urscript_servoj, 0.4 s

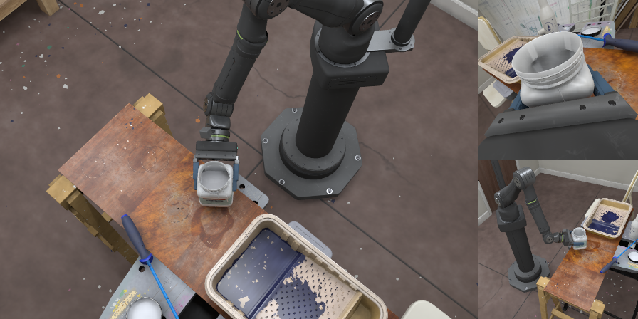R joints -29 55 102 118 62 23, 445 432 95, 12 96 -26, 99 -13 -3, 94. Camera 433 886 1350, -4 -39 -92, -100 9 1
servoj([-0.5012, 0.9526, 1.7832, 2.0556, 1.0879, 0.4000])
rq_move(38)

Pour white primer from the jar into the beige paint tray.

servoj([-0.6227, 0.8160, 1.8062, 2.0433, 1.0095, 0.6530])
rq_move(62)
